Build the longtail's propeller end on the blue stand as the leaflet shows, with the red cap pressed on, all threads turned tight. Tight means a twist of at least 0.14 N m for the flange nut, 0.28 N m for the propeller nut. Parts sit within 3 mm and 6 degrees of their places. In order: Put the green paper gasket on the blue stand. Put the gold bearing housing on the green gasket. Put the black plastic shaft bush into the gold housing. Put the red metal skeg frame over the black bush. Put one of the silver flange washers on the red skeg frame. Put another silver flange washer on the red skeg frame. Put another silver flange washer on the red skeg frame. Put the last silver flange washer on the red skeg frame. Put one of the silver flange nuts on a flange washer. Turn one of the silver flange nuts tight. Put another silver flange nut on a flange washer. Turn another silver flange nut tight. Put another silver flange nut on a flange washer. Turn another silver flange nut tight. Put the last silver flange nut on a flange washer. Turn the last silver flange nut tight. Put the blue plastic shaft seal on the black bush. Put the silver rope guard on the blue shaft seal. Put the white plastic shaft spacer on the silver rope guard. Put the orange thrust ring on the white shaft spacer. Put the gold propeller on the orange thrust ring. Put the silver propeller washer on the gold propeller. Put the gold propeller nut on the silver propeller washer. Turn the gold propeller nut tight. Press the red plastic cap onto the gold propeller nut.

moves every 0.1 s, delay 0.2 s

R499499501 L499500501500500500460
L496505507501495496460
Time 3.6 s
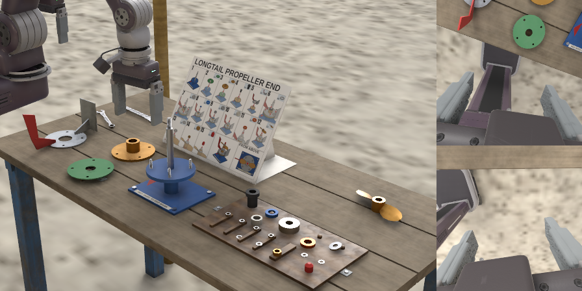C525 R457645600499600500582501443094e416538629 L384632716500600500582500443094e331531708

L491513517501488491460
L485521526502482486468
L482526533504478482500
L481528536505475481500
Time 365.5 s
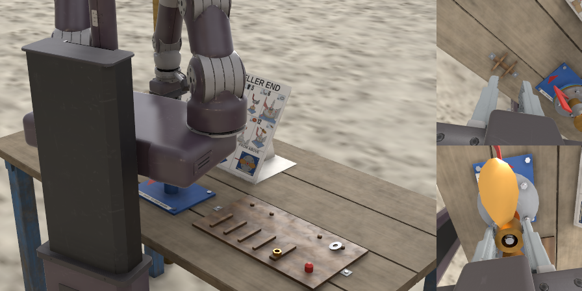C525 R469683681500600502568499573036e482568642 L413659737500600500597500476030e415554686

R500498498
hold
R500500499
R500501499
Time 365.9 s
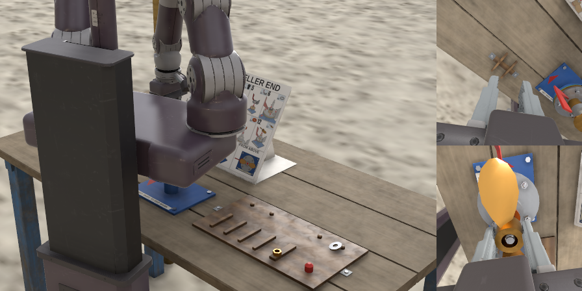C525 R469683681500600502568498573036e482568642 L413659737500600500597500476030e415554685

hold
R500499499
hold
hold
hold
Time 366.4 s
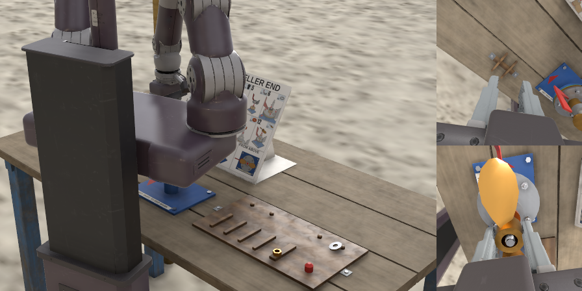C525 R469684681500600502568498573036e482569642 L413659736500600500597500476030e415554685

hold
hold
R501498498
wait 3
R500508499
R500516499
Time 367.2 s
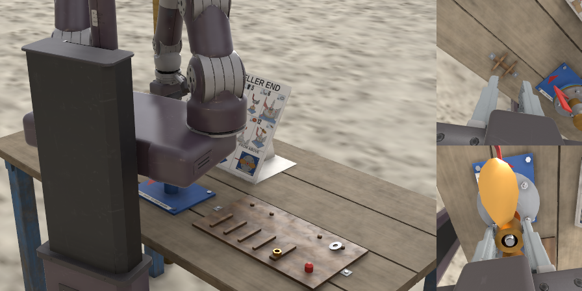C525 R469684681500600502568498573036e482569642 L413659736500600500597500476030e415554685

R500515499
R501509499
R501503498
hold
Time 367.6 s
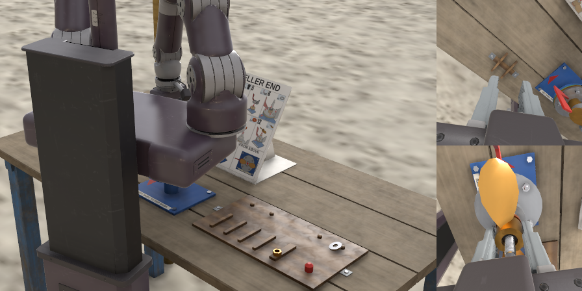C525 R469690681500600502568499573036e481573645 L413659737500600500597500476030e415554685

hold
R500500498500500500512
R500499498
hold
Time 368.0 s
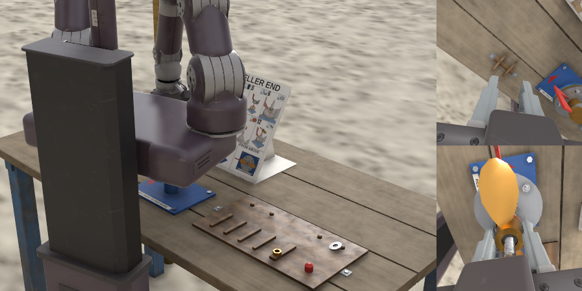C525 R469690681500600502568498573048e481573645 L413659736500600500597500476030e415554685

hold
hold
R501499499
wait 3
R500486498
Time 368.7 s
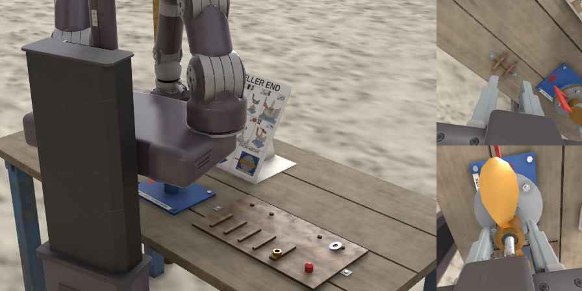C525 R469690681500600502568498573048e481573645 L413659736500600500597500476030e415554685

R502473498
R511465497500499500500
R524466494499497499497
R542481491498492498500
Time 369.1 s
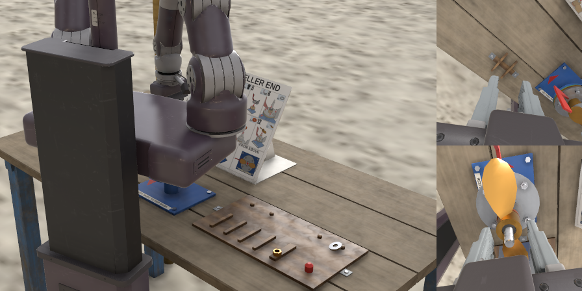C525 R472679681500600502567498574046e484566641 L413659736500600500597500476030e415554685

R557500489497488497500
R563512489497487496500
R564517489497486496500
R563520487498486495500
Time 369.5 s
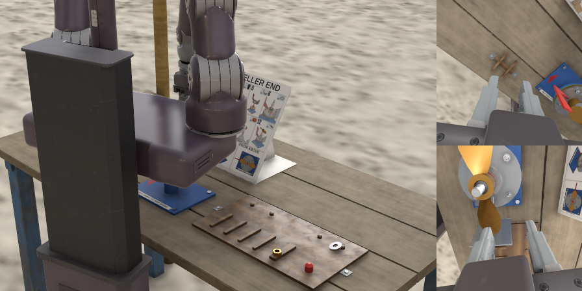C525 R495679677503600499554499584045e495563639 L413659736500600500597500476030e415554686

R562521487498486495500
R562521487498486495500
R563522488498486495500
R563522489499486495500
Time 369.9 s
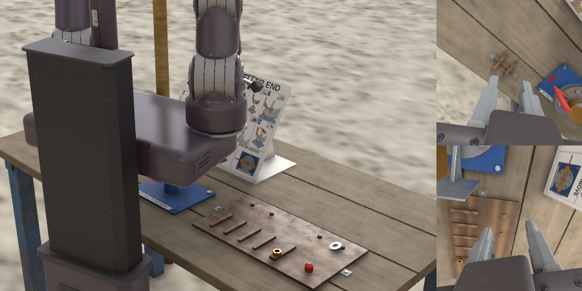C525 R518687672507600497538500592045e509567643 L413659736500600500597500476030e415554685

R563522488499486494500
R563522488499486494500
R562522488499486494500
R562522489499486494500
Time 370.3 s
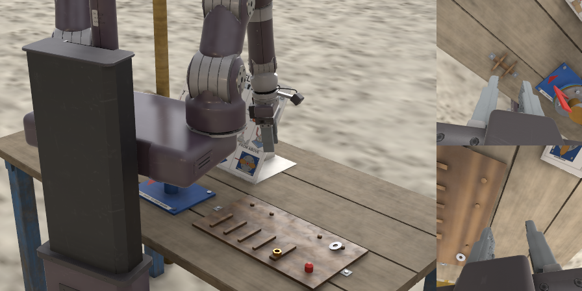C525 R544697668514599497519500598045e524576644 L413659737500600500597500476030e415554685

R563522489500486495500
R563522490500486495500
R562522490500486494500
R562522490500486494500
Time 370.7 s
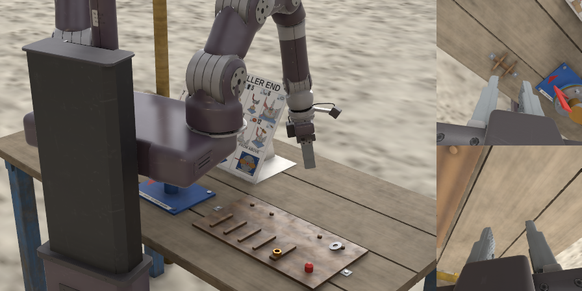C525 R573708663520598500496501600045e541586642 L413659736500600500597500476030e415554685

R561521490501486494500
R555519490501487495500
R545515492501490496500
R526509496500494497500
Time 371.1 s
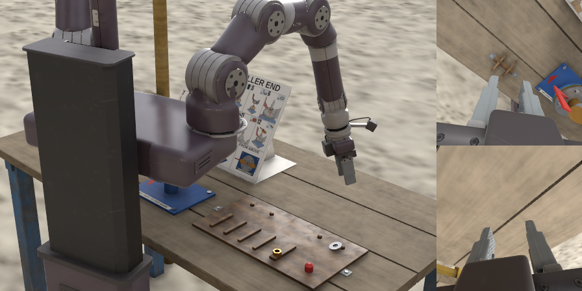C525 R594716660525597505479501598045e555597637 L413659736500600500597500476030e415554685

R510502499
hold
hold
hold
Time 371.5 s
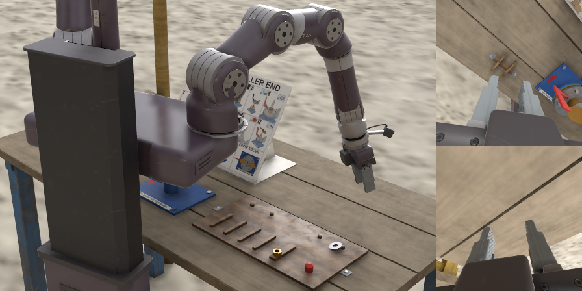C525 R601718659527596506474502596045e559601635 L413659736500600500597500476030e415554685

R500500499
hold
R499501499
hold
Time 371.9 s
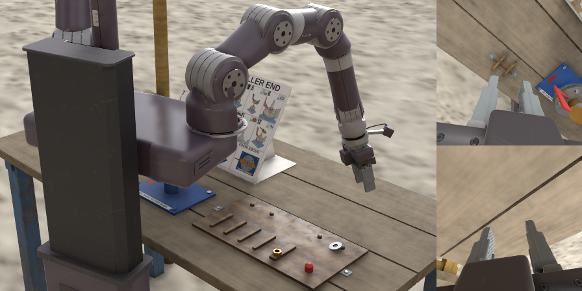C525 R601718659527596506474502596045e559601635 L413659736500600500597500476030e415554685

hold
hold
B497502497
B489509487
B477519474
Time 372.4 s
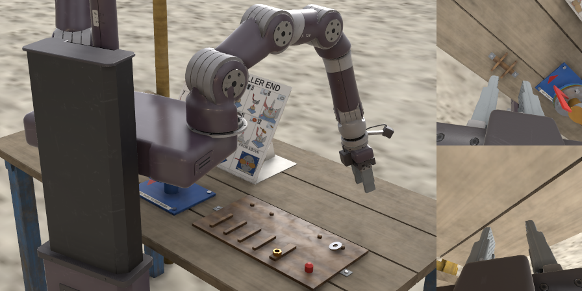C525 R600719659527596506474502597045e559601635 L413659736500600500597500475030e415554685

B467529462
B460535453
B456538449
B456538449
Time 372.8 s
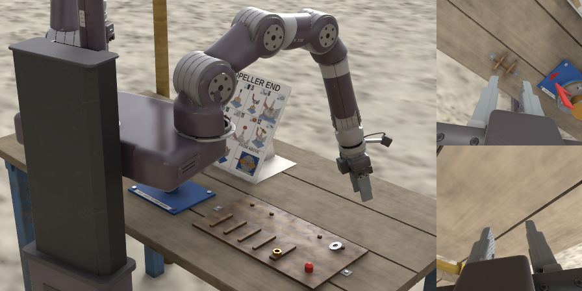C525 R593719641527596504482501598045e546601618 L413659734500600500595500467030e408554683

R501501501 B460535454
B468528461
B478519473
B489509487
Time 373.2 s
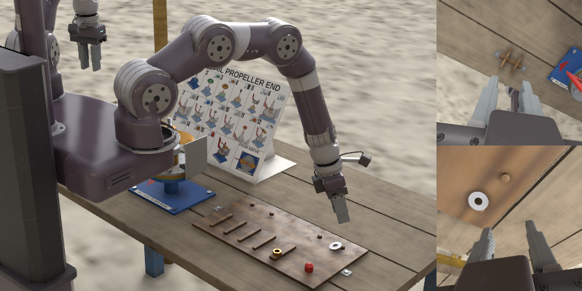C525 R574718613528596500496501600045e527601598 L409659731500600500589500454030e399554682

hold
hold
hold
hold
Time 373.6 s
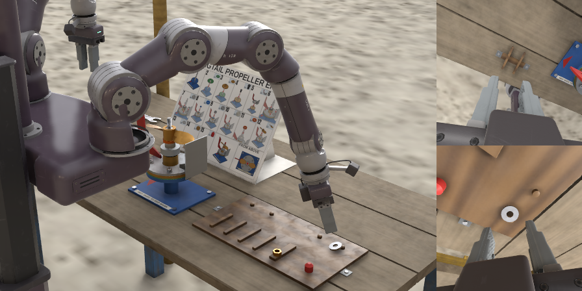C525 R569718607528596499500501600045e524601595 L409659731500600500587500451030e398554682

hold
hold
hold
hold
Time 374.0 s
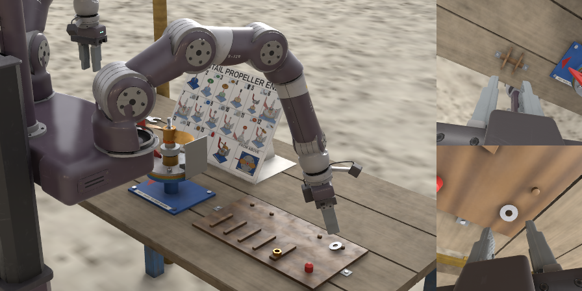C525 R570718607528596499500501600045e524601595 L409659731500600500587500451030e398554681

R502510501
R503517501500501500500
R502513500
hold
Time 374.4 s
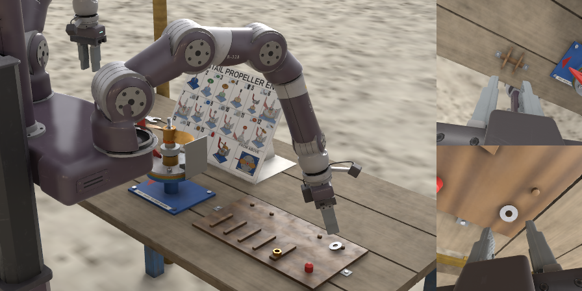C525 R571722608528596498501502600045e524605596 L409659731500600500587500451030e398554681

hold
hold
hold
hold
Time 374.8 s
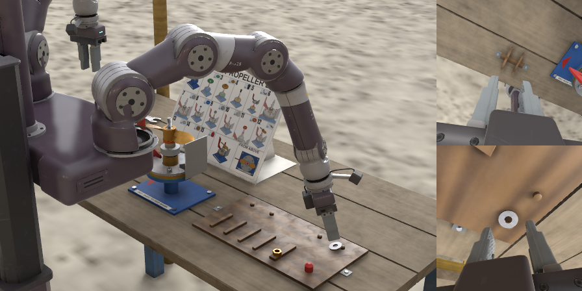C525 R571724608528596498501502600045e525606596 L409659731500600500587500451030e398554681

R499499500
hold
R499498500
hold
L499499499
hold
R501506498
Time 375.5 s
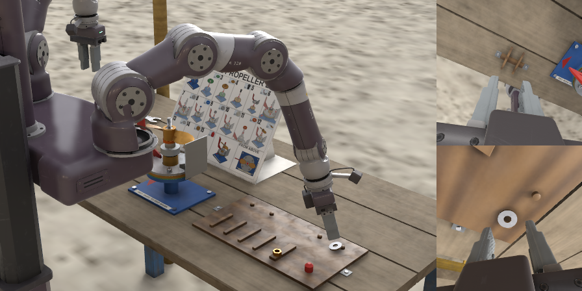C525 R571723608528596498501502600045e524606596 L409659731500600500587500451030e398554681

R503517497
R504523497499500501500
R504521498
R504513499
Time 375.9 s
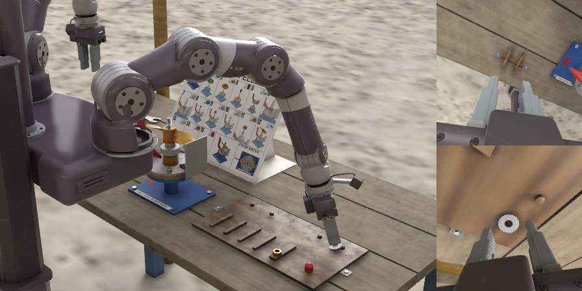C525 R572729607527596498501502600045e526612596 L409659731500600500587500451030e398554681

R501505499
hold
hold
R500499500
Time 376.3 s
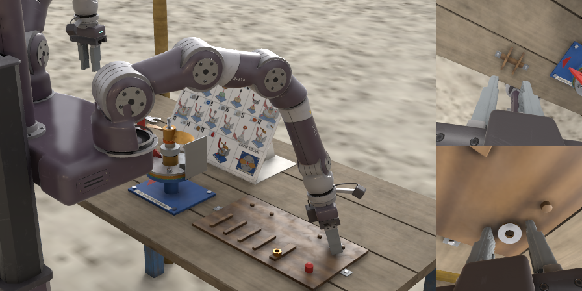C525 R573733607527596497501503600045e527616596 L409659731500600500587500451030e398554681

hold
hold
R499499499500500500460
R499499499500500500460
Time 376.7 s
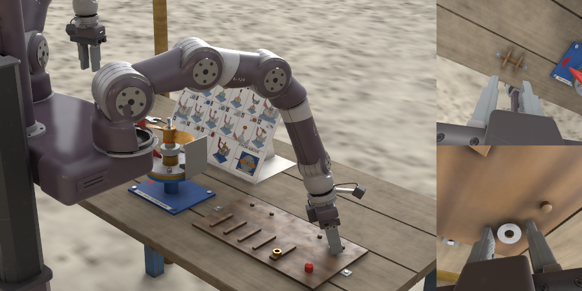C525 R573733607527596497501503600045e527616596 L409659731500600500587500451030e398554681

R499499499500500500460
R499499499500500500490
R499499499500500500490
R499499499500500500490
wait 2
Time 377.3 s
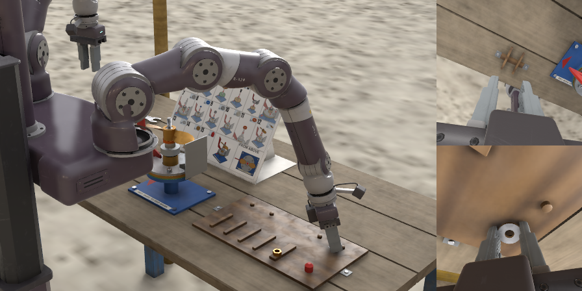C525 R573733607527596497501503600029e527616596 L409659731500600500587500451030e398554681

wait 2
R497486501
R491472505500498500500
R475464515500495503500
R459463525499491506500
R450463530499489507500
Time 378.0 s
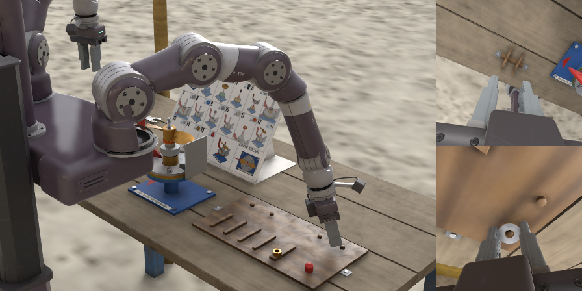C525 R571726609527596498499503600029e524606598 L409659731500600500587500451030e398554681

R447464531499489507500
R448464530499489507500
R448464530498489507500
R448464530498489506500
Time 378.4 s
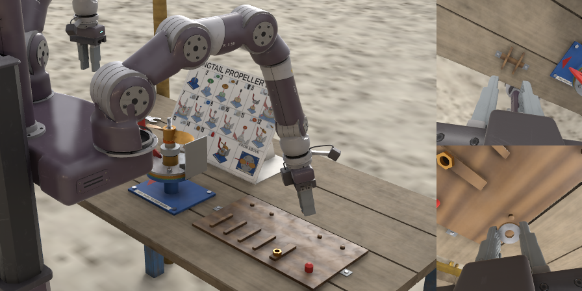C525 R549708624518598500481504598029e515588607 L409659731500600500587500451030e398554681

R448465530499489506500
R447466531499489506500
R447468532498489505500
R447470532499489504500
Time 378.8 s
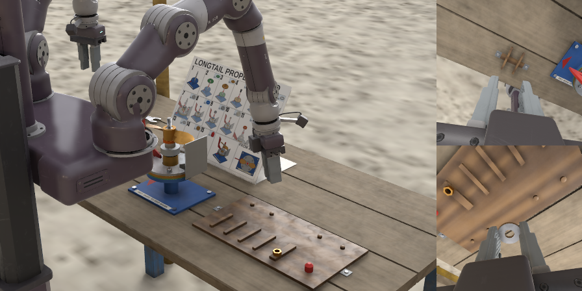C525 R531695635512599500468504595029e500573614 L409659731500600500587500451030e398554681

R446472532499489504500
R445474533499489504500
R445477534500489504500
R444480535500489504500
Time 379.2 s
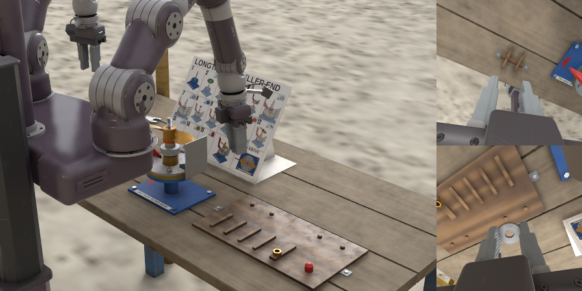C525 R506682651507600499451505587029e484565619 L409659731500600500587500451030e398554681

R443484535500489504500
R443488536501489504500
R443493535501489504500
R449496531501490503500
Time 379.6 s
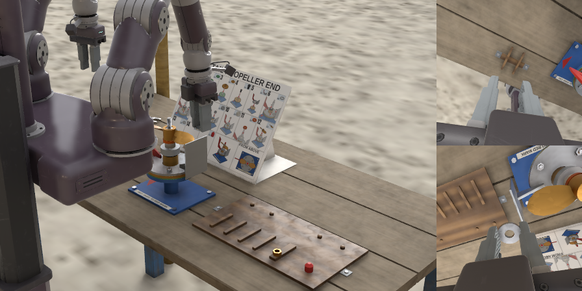C525 R483675666504600499438503578029e469563624 L409659731500600500587500451030e398554681

R458498525501492503500
R475498514
R491499504
hold
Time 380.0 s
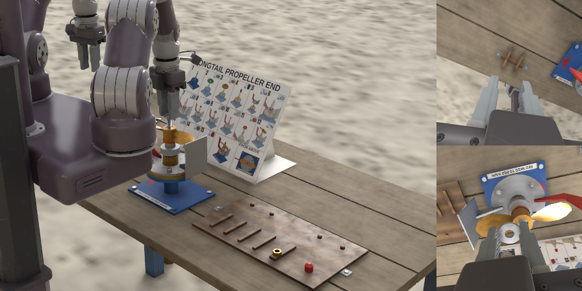C525 R466674677501600500430501571029e461567628 L409659731500600500587500451030e398554681

hold
R500499499500499500500
R499499499
R503500503
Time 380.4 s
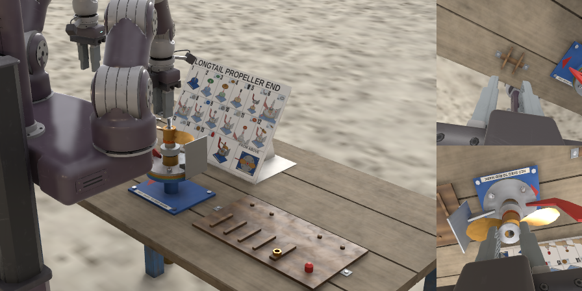C525 R466674677500600500429500571029e461567628 L409659731500600500587500451030e398554681

R510502510
R512504511
R507506505
R502507500
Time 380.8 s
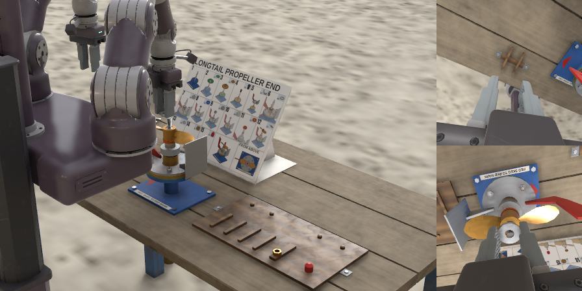C525 R469675681500600500429500570029e462570630 L409659731500600500587500451030e398554681

R499507498
R499505498
hold
hold
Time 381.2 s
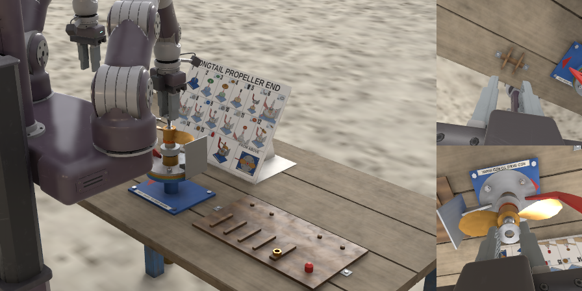C525 R469678681500600500429500570029e463572631 L409659731500600500587500451030e398554681

hold
hold
hold
hold
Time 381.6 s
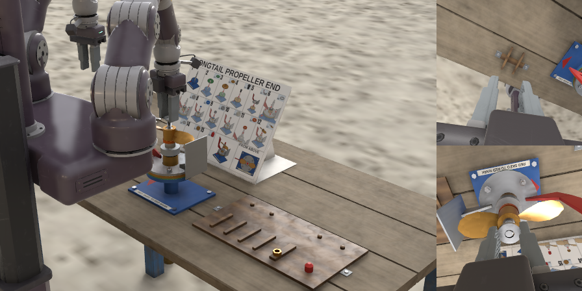C525 R469679681500600500429500570029e463572632 L409659731500600500587500451030e398554681

R500498498
hold
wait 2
R500509498
R500517498
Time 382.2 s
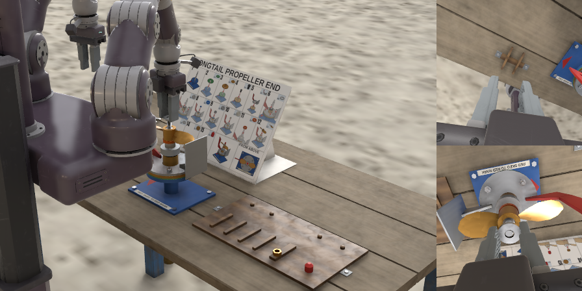C525 R469678681500600500429500570029e463572631 L409659731500600500587500451030e398554681

R500517499
R500511499
hold
R500500498
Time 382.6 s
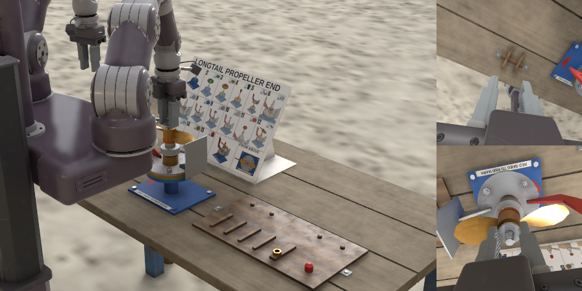C525 R469685681500600500429500570029e463576634 L409659731500600500587500451030e398554681

hold
hold
hold
hold
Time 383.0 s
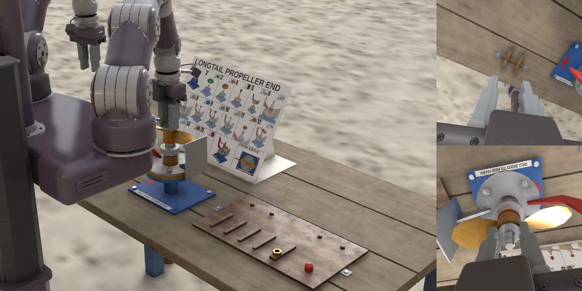C525 R469685681500600500429500570029e463576634 L409659731500600500587500451030e398554681

R500500498
hold
hold
R500500499500500500515
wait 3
R500498498
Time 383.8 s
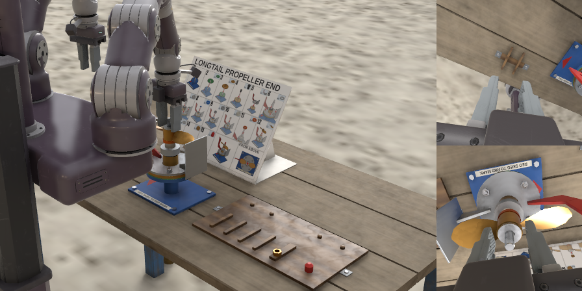C525 R469685681500600500429500570044e463576634 L409659731500600500587500451030e398554681

hold
hold
hold
R492493490
R485488480500501500488
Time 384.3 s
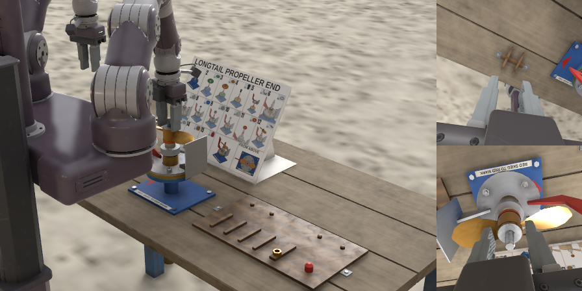C525 R469685681500600500429500570044e463576634 L409659731500600500587500451030e398554681

R490490465500504500500
R500497452500508500500
R514506444500512500500
R525514442499516500500
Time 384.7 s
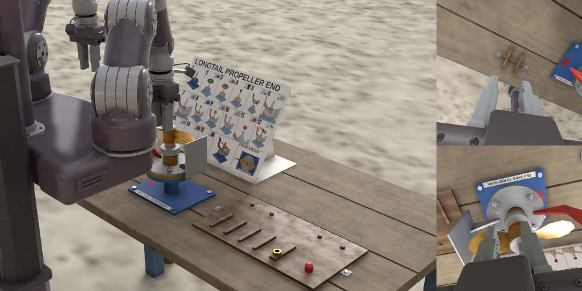C525 R466682668500600500433500574032e461567627 L409659731500600500587500451030e398554681

R531517442499517500500
R532518443500517500500
R535520446500517500500
R539522449499518499500
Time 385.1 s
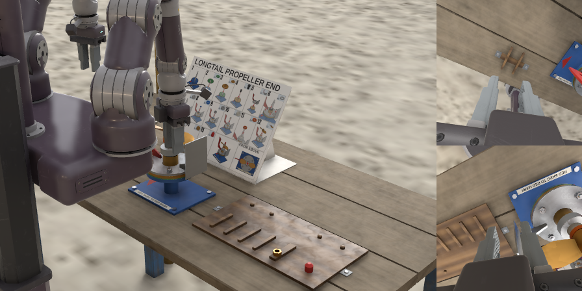C525 R477689644500600501452499588032e471565622 L409659731500600500587500451030e398554682

R543523452499518499500
R545524455500517500500e544522477 Le500499500
R548525459500517500500e541526467 Le500499501
R551525463500517500500e539527464 Le500500502
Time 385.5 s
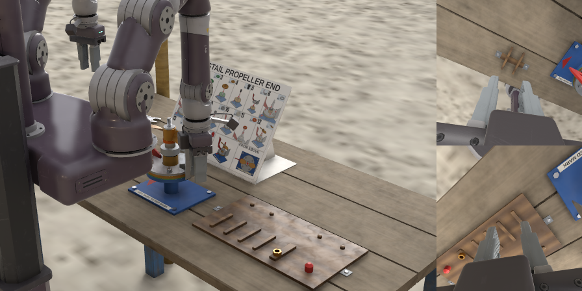C525 R494699624500600500476500597032e489572617 L409659731500600500587500451030e398554682

R553525466500517499500
R554526468500518499500
R555527470500518499500e542529471 Le499500500
R555526472500517499500e541529473 Le500500499
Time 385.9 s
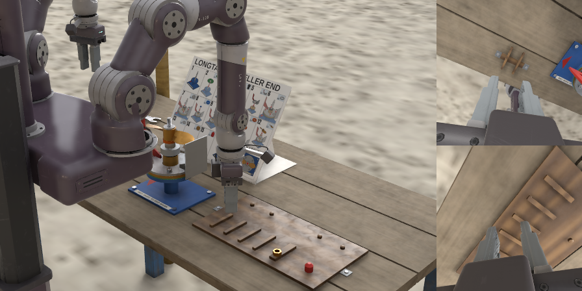C525 R517712607500600500505500600032e507584604 L409659731500600500587500451030e398554682

R551523475500515499500e533527474
R543519480500512499500
R526510488500507499500
R510503495
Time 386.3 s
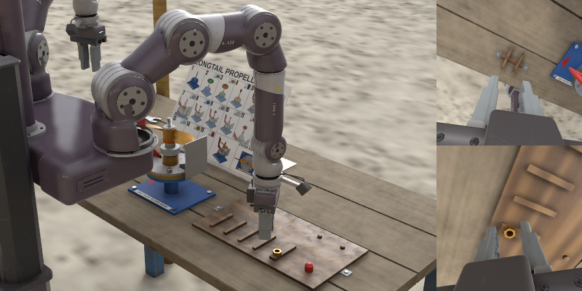C525 R534721599500600500523500597032e522594594 L409659731500600500587500451030e398554682

R503499499500501499500
hold
R500500500
hold
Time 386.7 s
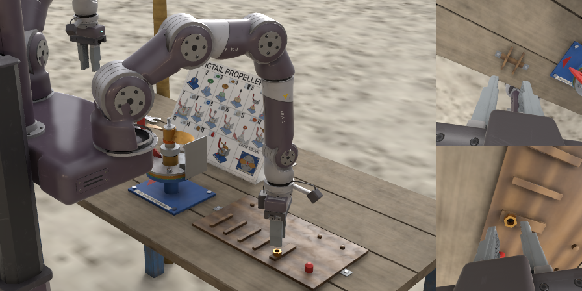C525 R536722597500600500526500597032e523596593 L409659731500600500587500451030e398554682

hold
hold
R499499500
hold
hold
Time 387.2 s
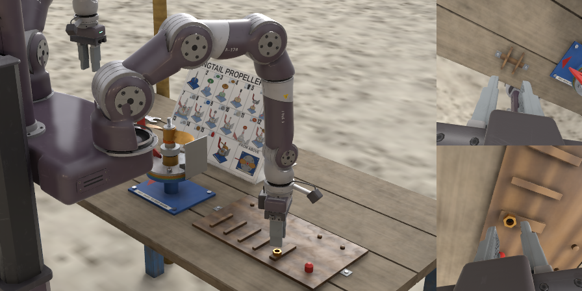C525 R536722598501600500526500597032e523596593 L409659731500600500587500451030e398554682

hold
R500509499
R500519500
R500521500
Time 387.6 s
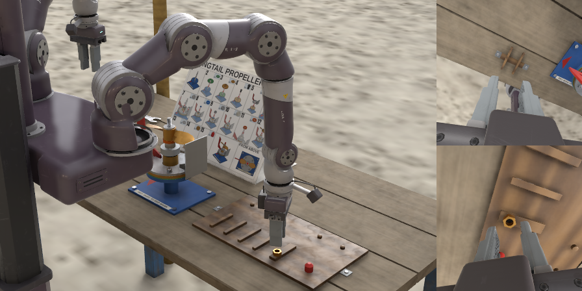C525 R536725598500600500526500597032e523597593 L409659731500600500587500451030e398554682

R500517499501500500500
R500509499
R499502499
hold
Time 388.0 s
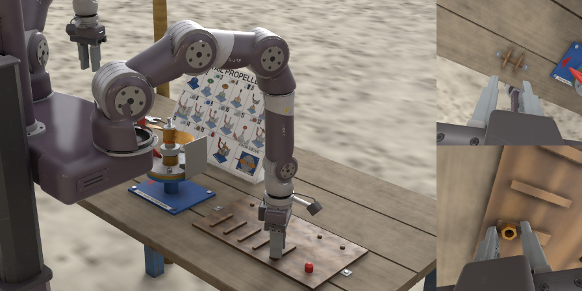C525 R537731598500600500526500597032e525605593 L409659731500600500587500451030e398554682

hold
hold
hold
R500500499500500500468
hold
